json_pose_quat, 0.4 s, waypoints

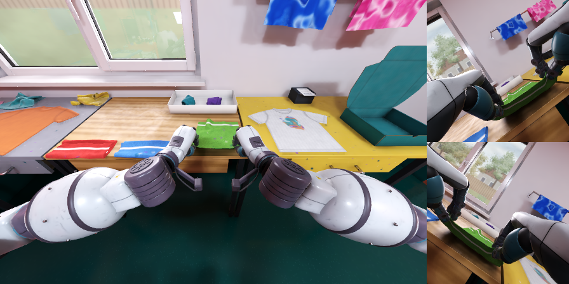R 663 -93 846, 62 11 -78, 77 12 63, 0, tips 22 48 154, 30 64 155, 6 64 155. L 663 78 847, 62 -10 -78, -77 14 -62, 0, tips 22 -49 154, 31 -67 156, 6 -63 156. Base. Head 0 42. Camera 266 0 1220, 74 0 -67, 0 -100 0
{"right": {"position": [0.663, -0.093, 0.846], "rotation": [0.212, 0.610, 0.719, 0.257], "gripper": 0.000, "thumb": [0.022, 0.048, 0.154], "index": [0.030, 0.064, 0.155], "middle": [0.006, 0.064, 0.155]}, "left": {"position": [0.663, 0.078, 0.847], "rotation": [0.217, -0.608, 0.722, -0.249], "gripper": 0.000, "thumb": [0.022, -0.049, 0.154], "index": [0.031, -0.067, 0.156], "middle": [0.006, -0.063, 0.156]}, "base": [0.000, 0.000, 0.000], "head": [0.001, 0.732]}

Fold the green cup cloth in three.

{"right": {"position": [0.662, -0.093, 0.851], "rotation": [0.207, 0.611, 0.722, 0.250], "thumb": [0.022, 0.062, 0.150], "index": [0.029, 0.054, 0.151], "middle": [0.006, 0.060, 0.153]}, "left": {"position": [0.663, 0.078, 0.852], "rotation": [0.211, -0.610, 0.724, -0.243], "thumb": [0.022, -0.062, 0.150], "index": [0.029, -0.058, 0.152], "middle": [0.006, -0.057, 0.153]}}
